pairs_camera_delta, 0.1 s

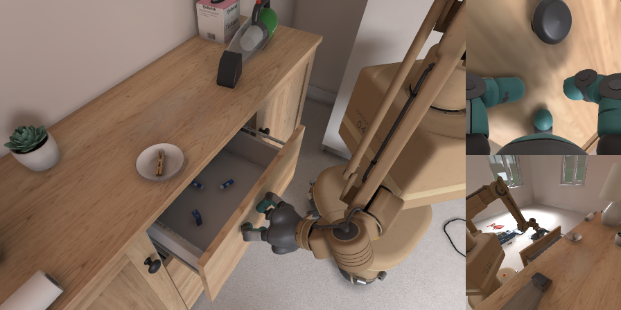R 56 157 658, -71 -2 70, -25 94 -22, 45, tips 0 -32 109, 29 17 110, -28 16 110. Camera 726, -1 -66 -75

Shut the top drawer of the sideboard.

position x=-31 y=-16 z=+15 rotation rx=-0.5 ry=+0.4 rz=+0.1 grip=+9 thumb thumb_x=+0 thumb_y=-10 thumb_z=+5 index index_x=+0 index_y=+0 index_z=+0 middle middle_x=-4 middle_y=+2 middle_z=+2
